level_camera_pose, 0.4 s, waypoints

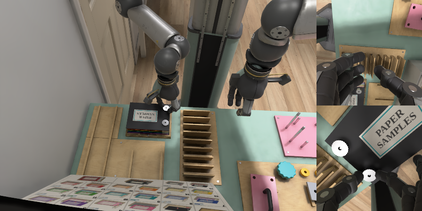R 18 717 498, 0 100 -1, -74 1 68, 18, tips 0 -19 144, 23 78 145, 0 17 146, -23 87 141. L 231 567 392, 0 100 -1, -6 -1 -100, 15, tips 0 17 145, 23 -16 147, 0 -15 147, -23 -16 147. Base. Camera 783, -1 82 58, 100 2 0
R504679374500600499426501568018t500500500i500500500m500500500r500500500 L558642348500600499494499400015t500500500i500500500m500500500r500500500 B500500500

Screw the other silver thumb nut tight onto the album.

R504679375500600499472501596004t500516493m500477490r500503499
